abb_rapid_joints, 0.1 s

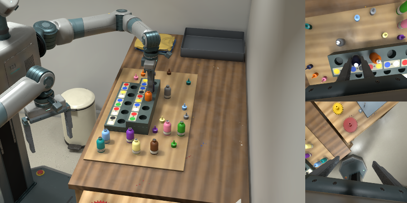R joints 103 56 -79 129 -70 102 -71, 440 -265 248, 0 0 -100, -54 -84 0, 128. L joints 74 66 -70 113 86 -98 60, 530 404 98, 0 0 -100, 24 -97 0, 33. Torso joints 645. Base. Camera 1209 -1159 1211, -32 75 -57, 92 40 0
T_ROB_R: MoveAbsJ [103.4,55.8,-78.9,129.3,-70.0,101.9,-71.2], vmax, fine, tool0;
T_ROB_R: g_MoveTo 128.0;
T_ROB_L: MoveAbsJ [74.2,65.9,-69.7,112.7,86.0,-97.8,59.5], vmax, fine, tool0;
T_ROB_L: g_MoveTo 32.7;
Set_torso [644.5];
Set_base [0.0,0.0,0.0];

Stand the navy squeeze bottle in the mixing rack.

T_ROB_L: MoveAbsJ [73.8,65.8,-69.8,112.6,85.7,-97.4,59.5], vmax, fine, tool0;
T_ROB_L: g_MoveTo 47.7;
Set_base [0.1,0.0,0.0];
